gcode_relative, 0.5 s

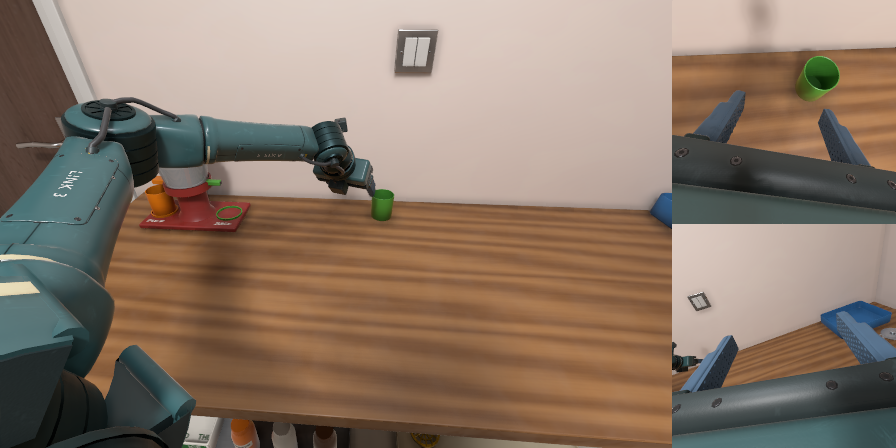R 368 -262 478, 97 24 -7, 24 -97 1, 110. L 661 386 118, 67 15 -73, 21 -98 0, 82. Base. Head 34 34. Camera 102 50 459, 68 47 -56, 57 -82 0

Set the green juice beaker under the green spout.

T2 G91 G1 X75.2 Y-38.3 Z-7.3 A0.3 B-1.9 C2.7 S82.4
